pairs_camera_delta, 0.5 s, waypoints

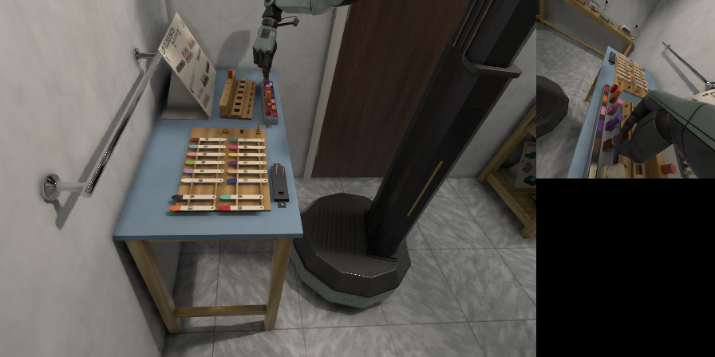R -7 -453 1243, -6 72 69, -33 64 -69, 5, tips 20 39 148, 21 73 150, 8 54 76, -13 51 67. Base. Camera 1415, 6 -72 -69

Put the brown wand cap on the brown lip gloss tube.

position x=+0 y=+6 z=+7 rotation rx=-0.7 ry=+12.2 rz=+11.9 grip=-5 thumb thumb_x=+2 thumb_y=+12 thumb_z=-3 index index_x=+2 index_y=-12 index_z=-3 middle middle_x=+0 middle_y=+0 middle_z=+0 ring ring_x=+0 ring_y=+0 ring_z=+0 | base forward=+0 left=+0 turn_left=+0.0
